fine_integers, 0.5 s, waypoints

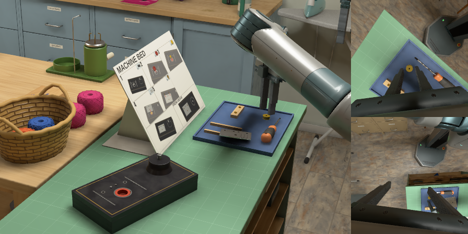R 364 -339 295, 0 0 -100, 0 100 0, 128. L 536 -139 46, 0 0 -100, -86 50 0, 40. Base. Camera -193 1541 843, 50 -76 -42, -83 -56 3
36354,-33873,29466,-5,-31400,-13,12800,53648,-13927,4631,15669,-27220,-6,3955,0,0,0

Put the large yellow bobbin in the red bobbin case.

36377,-33852,29464,-5,-31409,2,12800,53694,-13852,2808,15790,-27149,-22,3955,-9,-12,-2
